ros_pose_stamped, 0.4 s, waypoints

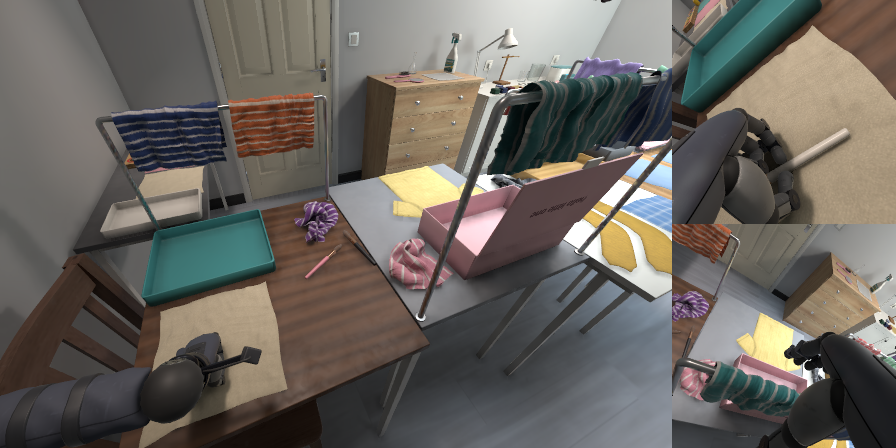R 433 -390 1390, 0 0 -100, 100 0 0, 96, tips 15 -12 123, 21 106 124, 4 106 125, -13 107 122, -28 104 102. L 404 192 779, 1 0 -100, -97 -23 -1, 2, tips 18 -34 106, 19 -59 108, 6 -44 64, -10 -42 57, -21 -41 52. Base. Head -9 40. Camera 134 -14 1370, 76 -12 -64, -16 -99 0
right_pose: {position: {x: 0.4327, y: -0.3899, z: 1.3898}, orientation: {x: 0.707, y: 0.707, z: 0.000, w: 0.000}}
right_gripper: {position: 0.0960}
right_thumb: {thumb_x: 0.0149, thumb_y: -0.0120, thumb_z: 0.1231}
right_index: {index_x: 0.0211, index_y: 0.1056, index_z: 0.1242}
right_middle: {middle_x: 0.0039, middle_y: 0.1063, middle_z: 0.1253}
right_ring: {ring_x: -0.0125, ring_y: 0.1067, ring_z: 0.1216}
right_little: {little_x: -0.0282, little_y: 0.1044, little_z: 0.1022}
left_pose: {position: {x: 0.4038, y: 0.1921, z: 0.7790}, orientation: {x: -0.785, y: 0.619, z: -0.004, w: 0.000}}
left_gripper: {position: 0.0024}
left_thumb: {thumb_x: 0.0178, thumb_y: -0.0342, thumb_z: 0.1060}
left_index: {index_x: 0.0188, index_y: -0.0586, index_z: 0.1077}
left_middle: {middle_x: 0.0064, middle_y: -0.0444, middle_z: 0.0641}
left_ring: {ring_x: -0.0098, ring_y: -0.0423, ring_z: 0.0572}
left_little: {little_x: -0.0214, little_y: -0.0409, little_z: 0.0525}
base: {forward: 0.0000, left: 0.0000, turn_left: 0.000}
head: {pan: -0.157, tilt: 0.690}

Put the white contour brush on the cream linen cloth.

right_pose: {position: {x: 0.4330, y: -0.3898, z: 1.3898}, orientation: {x: 0.707, y: 0.707, z: 0.000, w: 0.000}}
left_pose: {position: {x: 0.4036, y: 0.1922, z: 0.7781}, orientation: {x: -0.785, y: 0.619, z: -0.003, w: 0.000}}
left_gripper: {position: 0.0055}
left_thumb: {thumb_x: 0.0179, thumb_y: -0.0314, thumb_z: 0.1059}
left_index: {index_x: 0.0187, index_y: -0.0611, index_z: 0.1076}
left_middle: {middle_x: 0.0064, middle_y: -0.0445, middle_z: 0.0641}
left_ring: {ring_x: -0.0098, ring_y: -0.0425, ring_z: 0.0569}
left_little: {little_x: -0.0210, little_y: -0.0409, little_z: 0.0525}
base: {forward: -0.0001, left: 0.0000, turn_left: 0.000}
